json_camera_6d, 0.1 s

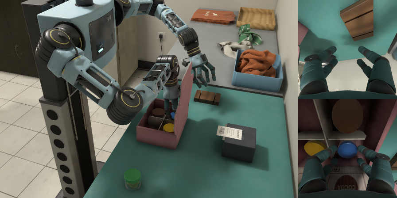R 114 53 1181, 20 85 48, 32 -52 79, 46, tips 19 -31 130, 19 31 131, -19 33 131, -19 -33 131. L 266 -81 1293, 41 90 12, 69 -40 60, 50, tips 19 33 131, 19 -33 131, -19 -33 131, -19 33 131. Base. Camera 767, 0 -83 -55
{"right": {"position": [0.114, 0.053, 1.181], "rotation": [-0.925, 0.002, 0.379, 0.323, -0.522, 0.789], "gripper": 0.046, "thumb": [0.019, -0.031, 0.130], "index": [0.019, 0.031, 0.131], "middle": [-0.019, 0.033, 0.131], "ring": [-0.019, -0.033, 0.131]}, "left": {"position": [0.266, -0.081, 1.293], "rotation": [-0.591, 0.165, 0.790, 0.692, -0.399, 0.602], "gripper": 0.050, "thumb": [0.019, 0.033, 0.131], "index": [0.019, -0.033, 0.131], "middle": [-0.019, -0.033, 0.131], "ring": [-0.019, 0.033, 0.131]}, "base": [0.000, 0.000, 0.000]}

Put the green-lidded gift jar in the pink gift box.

{"right": {"position": [0.102, 0.030, 1.138], "rotation": [-0.925, -0.010, 0.381, 0.331, -0.516, 0.790], "gripper": 0.049, "thumb": [0.019, -0.033, 0.130], "index": [0.019, 0.033, 0.131], "middle": [-0.019, 0.033, 0.131], "ring": [-0.019, -0.034, 0.131]}, "left": {"position": [0.265, -0.081, 1.293], "rotation": [-0.591, 0.165, 0.789, 0.692, -0.399, 0.602], "gripper": 0.050, "thumb": [0.019, 0.033, 0.131], "index": [0.019, -0.033, 0.131], "middle": [-0.019, -0.033, 0.131], "ring": [-0.019, 0.033, 0.132]}, "base": [0.000, 0.000, 0.000]}
